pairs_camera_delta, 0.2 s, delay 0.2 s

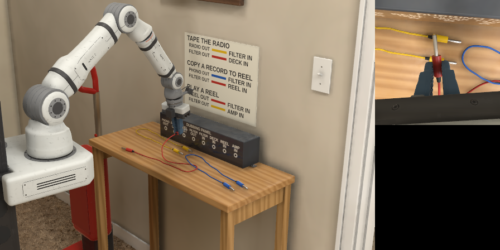R -37 22 2285, 10 88 46, 78 21 -59, 12. Camera 879, 0 -94 -33

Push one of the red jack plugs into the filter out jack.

position x=+9 y=+38 z=+2 rotation rx=+0.0 ry=+9.6 rz=+3.2 grip=-12
